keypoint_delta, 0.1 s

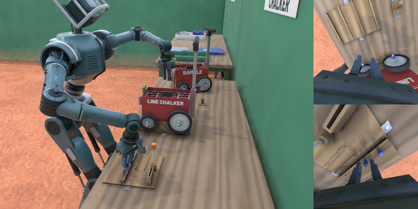R -125 667 957, -16 98 13, -64 0 -77, 26. L 67 499 1642, 6 100 5, 71 -1 -71, 26. Base. Camera 1459, 0 38 92, 100 0 0

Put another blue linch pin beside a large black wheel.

R501500501482500479515499518 B500500500
